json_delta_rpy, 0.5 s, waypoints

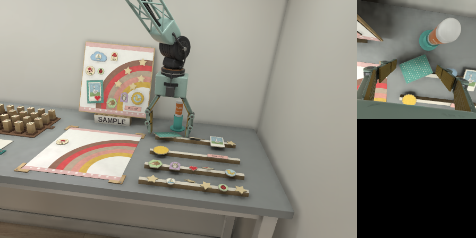R 694 -624 27, 0 0 -100, -3 -100 0, 139. Camera -198 -687 464, 92 3 -39, 6 -99 8

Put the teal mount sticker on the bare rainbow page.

{"arm": {"position": {"x": -3.3, "y": -0.1, "z": -2.0}, "rotation": {"roll": -0.1, "pitch": -0.1, "yaw": 0.0}, "grip": 0.68}}
